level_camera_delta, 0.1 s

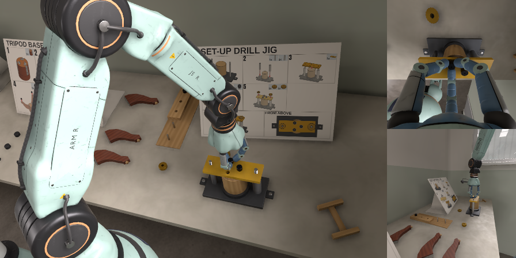R -32 779 545, 1 100 1, 67 0 -74, 13, tips 0 -14 147, 13 7 147, -12 7 147. Base. Camera 904, -13 75 65, 99 17 0

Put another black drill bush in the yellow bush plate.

R500498500500502500508t500495500i504502500m495503500 B500500500
